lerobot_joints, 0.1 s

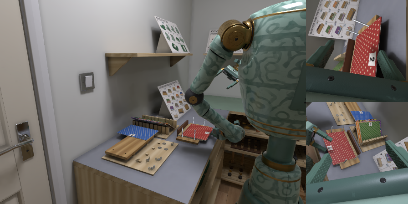R joints 74 -5 -84 37 -70 85 -152, 468 152 331, -39 77 -50, 56 63 54, 110. L joints 21 29 -103 85 -4 -129 -83, 310 230 75, 91 38 -19, -10 -23 -97, 88. Torso joints 517. Base. Camera -780 484 507, 96 9 -25, 10 -100 0
{"right_j1.pos": 73.8, "right_j2.pos": -5.4, "right_j3.pos": -83.6, "right_j4.pos": 37.3, "right_j5.pos": -70.2, "right_j6.pos": 84.5, "right_j7.pos": -152.5, "right_grip.pos": 100, "left_j1.pos": 21.4, "left_j2.pos": 28.9, "left_j3.pos": -103.1, "left_j4.pos": 85.1, "left_j5.pos": -3.7, "left_j6.pos": -128.7, "left_j7.pos": -82.9, "left_grip.pos": 80, "t1.pos": 517.1, "forward.pos": 0.0, "left.pos": 0.0, "turn_left.pos": 0.0}

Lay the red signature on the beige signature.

{"right_j1.pos": 73.8, "right_j2.pos": -5.3, "right_j3.pos": -83.6, "right_j4.pos": 37.5, "right_j5.pos": -70.2, "right_j6.pos": 84.3, "right_j7.pos": -152.3, "right_grip.pos": 100, "left_j1.pos": 22.5, "left_j2.pos": 31.0, "left_j3.pos": -103.7, "left_j4.pos": 85.7, "left_j5.pos": -4.1, "left_j6.pos": -127.0, "left_j7.pos": -82.6, "left_grip.pos": 80, "t1.pos": 517.0, "forward.pos": 0.1, "left.pos": 0.0, "turn_left.pos": 0.0}
